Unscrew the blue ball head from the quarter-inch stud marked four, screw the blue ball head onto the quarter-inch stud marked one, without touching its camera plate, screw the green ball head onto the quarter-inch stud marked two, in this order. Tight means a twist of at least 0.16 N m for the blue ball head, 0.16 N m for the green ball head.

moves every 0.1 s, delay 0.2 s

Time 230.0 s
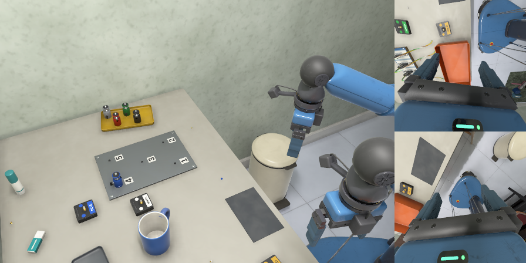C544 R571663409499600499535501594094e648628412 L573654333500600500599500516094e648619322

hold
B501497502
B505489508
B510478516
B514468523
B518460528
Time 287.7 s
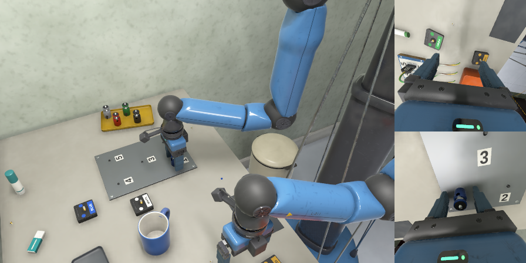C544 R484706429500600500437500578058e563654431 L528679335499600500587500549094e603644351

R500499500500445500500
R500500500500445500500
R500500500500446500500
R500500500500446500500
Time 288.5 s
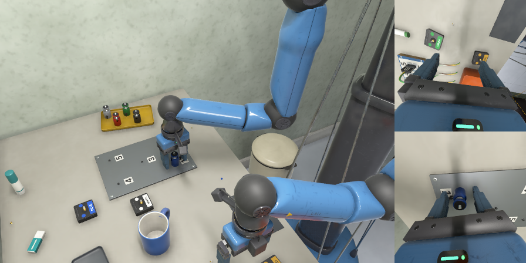C544 R484706429500600500429500429058e563654431 L528679335499600500587500549094e603644351

R500499500500445500500
R500500500500446500500
R501500500500446500500
R501500500500446500500
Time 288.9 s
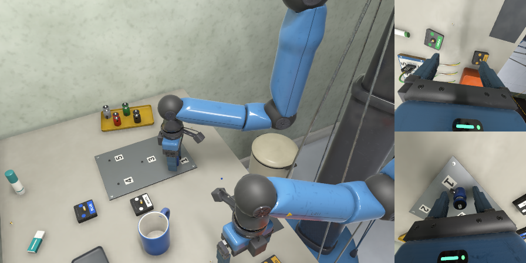C544 R484706429500600500506500400058e563654431 L528679335499600500587500549094e603644351

R500500500500449500500
R500499500500469500500
R500499500500490500500
hold
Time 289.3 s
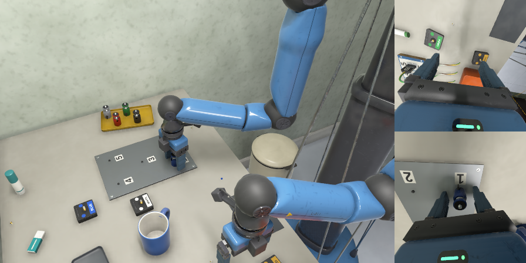C544 R484706429500600500573500432058e563654431 L528679335499600500587500549094e603644351

R500500500500500500460
R500500500500500500460
R500500500500500500460
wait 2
R500500500500500501460
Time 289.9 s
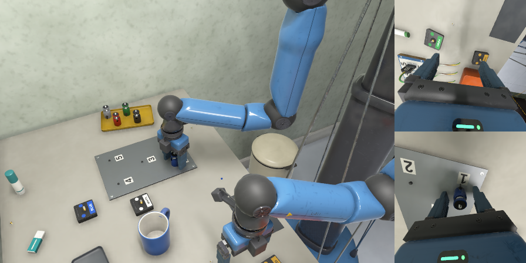C544 R484706429500600500576500435051e563654431 L528679335499600500587500549094e603644351

R500499500500500501471
R500500500500500500500
hold
hold
hold
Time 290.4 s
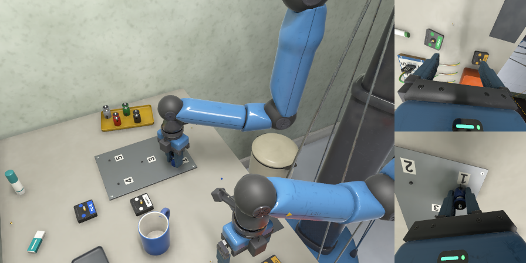C544 R484706429500600500576500435027e563654431 L528679335499600500587500549094e603644351

hold
R500500500500521500504
R500500500500543500500
R501500500500549500500
R501500500500549500500
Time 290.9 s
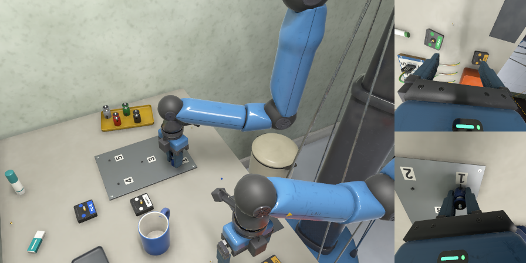C544 R484706429500600500551500414027e563654431 L528679335499600500587500549094e603644351

R501500500500550500500
R501500500500550500500
R501500500500549500500
R501500499500549500500
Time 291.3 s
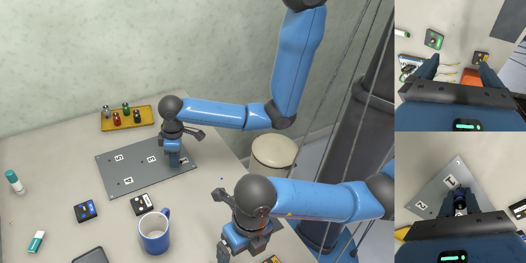C544 R483706430500600500478500403027e563654431 L528679335500600500587500549094e602644351

R501500499500550500500
R500500499500548499504
R500500500500530500500
R500500500500511500500
